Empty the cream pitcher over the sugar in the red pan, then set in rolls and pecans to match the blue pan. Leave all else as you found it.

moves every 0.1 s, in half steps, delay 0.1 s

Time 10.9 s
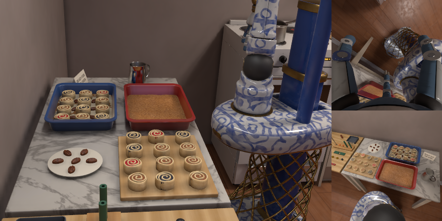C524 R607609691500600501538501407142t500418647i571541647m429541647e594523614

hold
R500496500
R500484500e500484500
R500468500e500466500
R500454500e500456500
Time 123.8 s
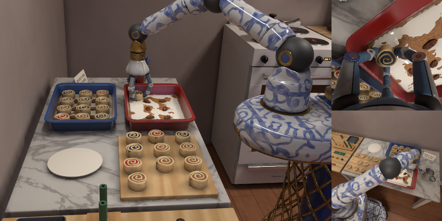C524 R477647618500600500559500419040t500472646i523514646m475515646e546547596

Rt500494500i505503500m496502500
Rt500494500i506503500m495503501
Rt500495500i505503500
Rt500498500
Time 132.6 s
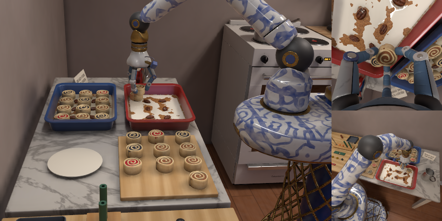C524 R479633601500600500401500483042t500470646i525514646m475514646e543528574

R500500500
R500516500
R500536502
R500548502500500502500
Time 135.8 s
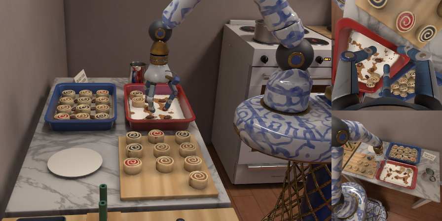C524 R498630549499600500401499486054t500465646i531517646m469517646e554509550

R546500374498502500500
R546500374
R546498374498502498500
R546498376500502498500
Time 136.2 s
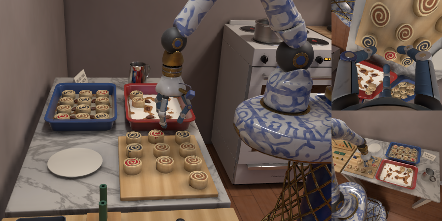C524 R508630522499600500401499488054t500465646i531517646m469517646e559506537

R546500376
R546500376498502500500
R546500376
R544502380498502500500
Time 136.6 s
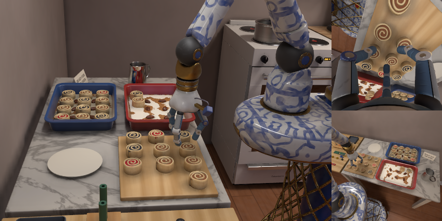C524 R517630495500600501401500489054t500465646i531517646m469517646e562505525

R542506388e498516452
R534514410498502500500
R522524442
R510526470
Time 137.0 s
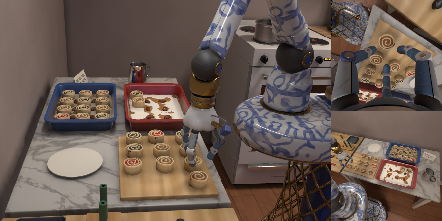C524 R525632473500600500400500491054t500465646i531517646m469517646e562508515

R504514488
hold
hold
hold
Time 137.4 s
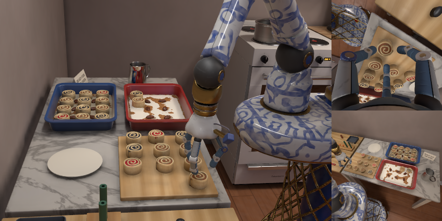C524 R526635471500600500400500491054t500465646i531517646m469517646e561510511

hold
R500518504500500498500t500498500i501501500m499501500
R502536506t500496500i503502500m497502500
R500546504t500496500
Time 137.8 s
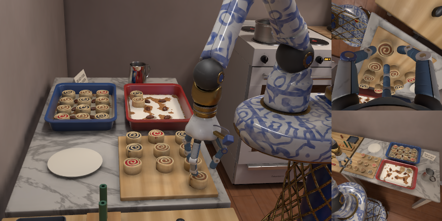C524 R526637471500600500400500491055t500464647i531518646m469518646e560511511

R500544500
R500538500
R500528502
R502516502
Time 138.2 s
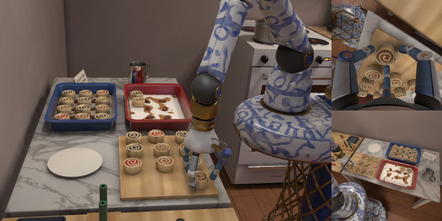C524 R526646471501600500400501491061t500461647i533519646m466519647e556516507

hold
R500500500
hold
hold
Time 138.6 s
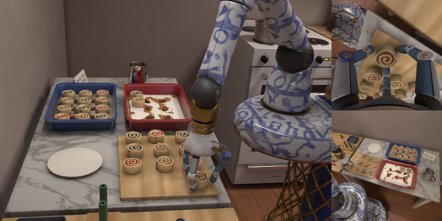C524 R527647471500600500400500491061t500461647i533519646m466519647e555517506

hold
Rt500505500i496498500m504498500
Rt500510500i491495500m509495500
Rt500502500i498499500m503499500
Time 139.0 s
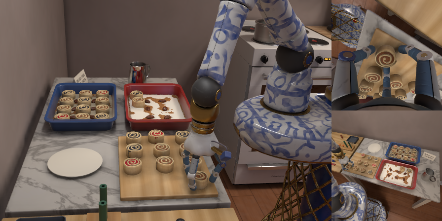C524 R526647471500600500400500491057t500464647i532518646m468518647e555517506

Rt500501500i497499500m503498500
R500496500t500502499i498499499m503498499
R500488500502498502500
R500470500
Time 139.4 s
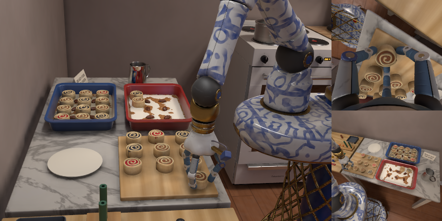C524 R526647471500600500400500491048t500467646i527516646m472516646e555517506

R500448500i499499500
R494432516t500501500
R480428550
R466442584
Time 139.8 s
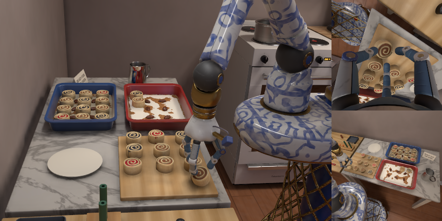C524 R526635474499600500401499490044t500469646i526515646m474515646e560511511

R454468608t500500501i500500501m500500501
R450488616t500503501i497499501m502499501
R450498620t500501500i500500501m500500501
R452500620t500502499i498499499m503498499
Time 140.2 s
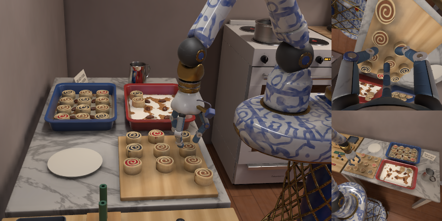C524 R516629497500600500401500490042t500471647i525515647m475515647e562506524

R450500620t500502500i498499500m502499500
R464498584t500502500i497498499m503499499
R486500534i498499500
Ri500500501m500500501
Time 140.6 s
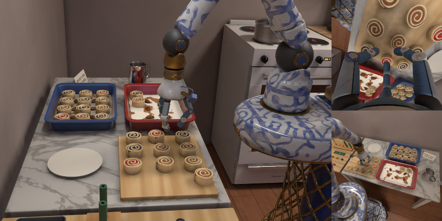C524 R508629518500600500401500490037t500473646i523513646m477513646e559506534

hold
Ri501500500m499500500
R500500500
hold
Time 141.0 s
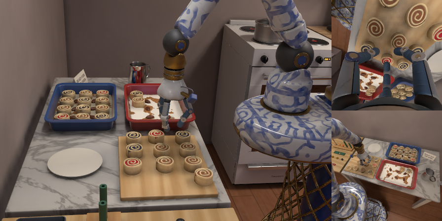C524 R508629517499600501401500490038t500473646i523513647m477513647e559506534

hold
hold
hold
hold
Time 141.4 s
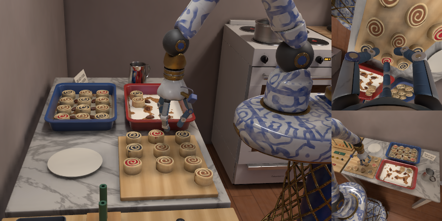C524 R508629517499600501401500490038t500473646i523513646m477514646e559506534

hold
hold
hold
hold
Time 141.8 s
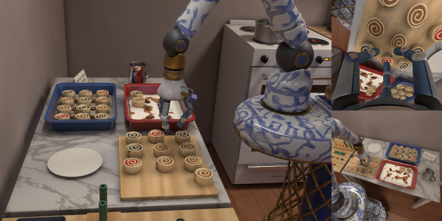C524 R508629517499600501401500490038t500473646i523513646m477514646e559506534

hold
hold
hold
hold
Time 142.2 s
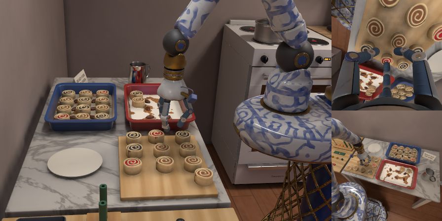C524 R508629517499600501401500490038t500473646i523513646m477514646e559506534

hold
hold
hold
hold
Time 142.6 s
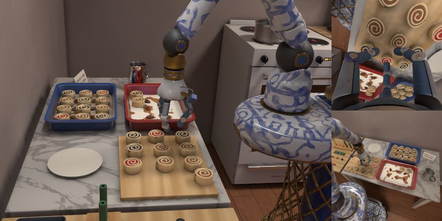C524 R508629517499600501401500490038t500473646i523513646m477514646e559506534

hold
hold
hold
hold
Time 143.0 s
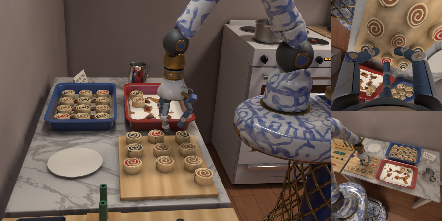C524 R508629517499600501401500490038t500473646i523513646m477514646e559506534

hold
hold
hold
hold
